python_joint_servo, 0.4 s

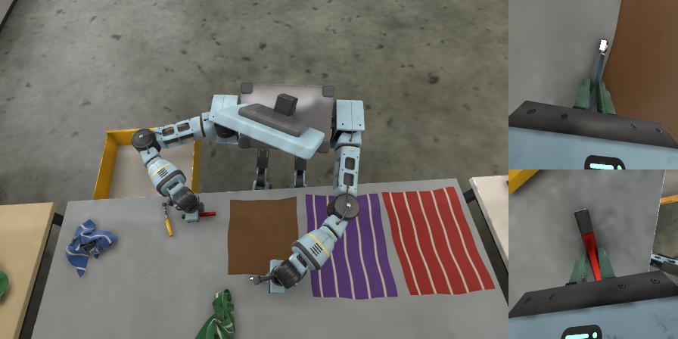R joints 123 75 -91 123 89 -89 128, 422 -355 814, -1 0 -100, -98 -17 1, 19. L joints 119 1 -82 45 93 -80 -43, 659 -23 815, 1 -29 -96, -100 -7 0, 14. Torso joints 299. Base. Camera 768 -11 2000, -44 -9 -89, -10 99 -5
right.servo_j([2.140, 1.302, -1.580, 2.145, 1.559, -1.557, 2.239])
right.gripper.move(0.019)
left.servo_j([2.078, 0.018, -1.437, 0.793, 1.619, -1.394, -0.752])
left.gripper.move(0.014)
torso.move(0.299)
base.move(0.000, 0.000, 0.000)

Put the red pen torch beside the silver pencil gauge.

right.servo_j([2.139, 1.298, -1.579, 2.143, 1.559, -1.558, 2.240])
right.gripper.move(0.010)
left.servo_j([2.077, 0.019, -1.437, 0.793, 1.618, -1.392, -0.752])
left.gripper.move(0.006)
